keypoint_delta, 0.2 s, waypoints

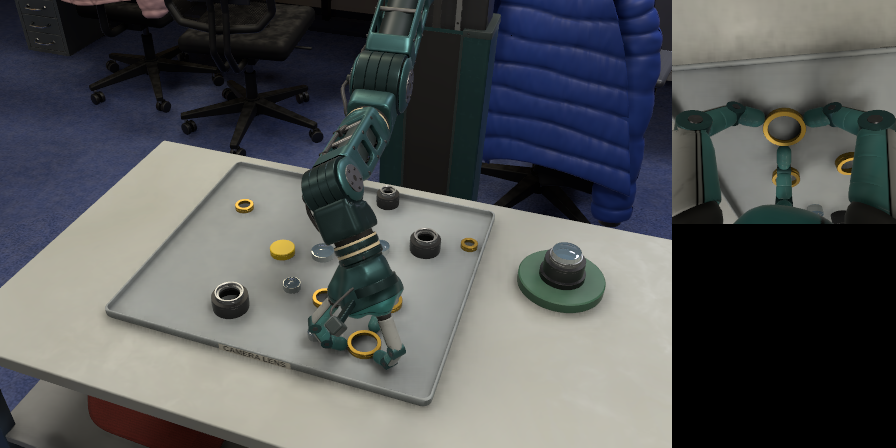R 30 752 712, 1 100 -1, -57 1 82, 49, tips 0 -33 138, 28 16 137, -29 17 137. Base. Camera 755, -1 60 80, 100 1 0

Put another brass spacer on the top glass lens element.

R500505500503500497497500504t500499500i500500500m500500500 B500500500
